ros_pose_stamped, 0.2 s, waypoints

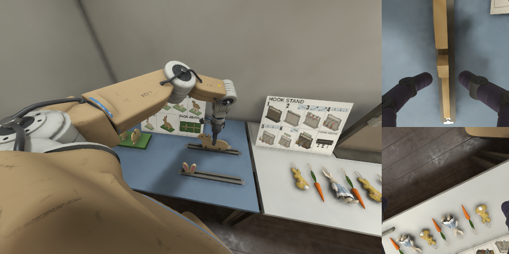R 391 -391 369, 0 0 -100, 0 100 0, 126, tips 0 -74 146, 0 74 147. L 498 239 99, 0 0 -100, 86 50 0, 29, tips 0 23 145, 0 -23 146. Base. Head 40 46. Camera 82 51 653, 53 45 -72, 64 -76 0
right_pose: {position: {x: 0.3914, y: -0.3905, z: 0.3695}, orientation: {x: 0.000, y: -1.000, z: 0.000, w: 0.001}}
right_gripper: {position: 0.1261}
right_thumb: {thumb_x: 0.0000, thumb_y: -0.0744, thumb_z: 0.1461}
right_index: {index_x: 0.0000, index_y: 0.0737, index_z: 0.1467}
left_pose: {position: {x: 0.4978, y: 0.2385, z: 0.0986}, orientation: {x: -0.498, y: -0.867, z: 0.000, w: 0.002}}
left_gripper: {position: 0.0292}
left_thumb: {thumb_x: 0.0000, thumb_y: 0.0232, thumb_z: 0.1455}
left_index: {index_x: 0.0000, index_y: -0.0226, index_z: 0.1463}
base: {forward: 0.0000, left: 0.0000, turn_left: 0.000}
head: {pan: 0.701, tilt: 0.800}

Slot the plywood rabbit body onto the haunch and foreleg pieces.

right_pose: {position: {x: 0.3913, y: -0.3906, z: 0.3694}, orientation: {x: 0.000, y: -1.000, z: 0.000, w: 0.001}}
right_index: {index_x: 0.0000, index_y: 0.0736, index_z: 0.1468}
left_pose: {position: {x: 0.4981, y: 0.2386, z: 0.0791}, orientation: {x: -0.498, y: -0.867, z: -0.001, w: 0.001}}
left_gripper: {position: 0.0225}
left_thumb: {thumb_x: 0.0000, thumb_y: 0.0198, thumb_z: 0.1455}
left_index: {index_x: 0.0000, index_y: -0.0190, index_z: 0.1463}
base: {forward: 0.0002, left: -0.0001, turn_left: 0.000}
head: {pan: 0.698, tilt: 0.801}
